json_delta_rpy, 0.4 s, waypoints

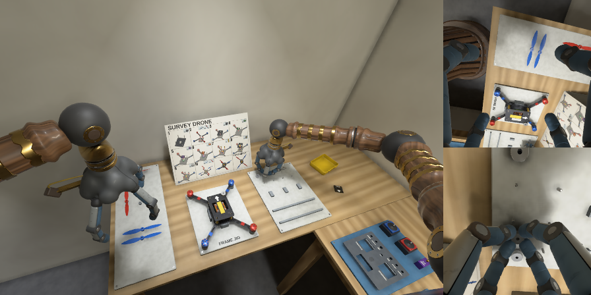R 711 -334 26, 0 0 -100, -77 64 0, 14, tips 0 -16 179, 17 0 179, 0 18 180, -17 0 179. L 495 292 320, 0 0 -100, 54 84 0, 150, tips 0 85 179, 85 0 179, 0 -85 179, -85 0 179. Base. Camera 116 170 852, 68 -28 -68, -33 -94 6

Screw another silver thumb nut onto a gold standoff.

{"right": {"position": {"x": -48.0, "y": 67.4, "z": 47.7}, "rotation": {"roll": -0.1, "pitch": -0.1, "yaw": 26.4}, "grip": 0.00, "thumb": {"thumb_x": 0.0, "thumb_y": 9.6, "thumb_z": -4.7}, "index": {"index_x": -13.8, "index_y": 0.0, "index_z": -7.1}, "middle": {"middle_x": -0.1, "middle_y": -14.1, "middle_z": -7.1}, "ring": {"ring_x": 10.6, "ring_y": -0.4, "ring_z": -5.4}}, "left": {"position": {"x": -0.4, "y": 0.0, "z": 0.2}, "thumb": {"thumb_x": 0.0, "thumb_y": 0.2, "thumb_z": 0.0}, "index": {"index_x": 0.3, "index_y": 0.0, "index_z": 0.0}, "middle": {"middle_x": 0.0, "middle_y": -0.4, "middle_z": 0.0}, "ring": {"ring_x": -0.4, "ring_y": 0.0, "ring_z": 0.0}}}
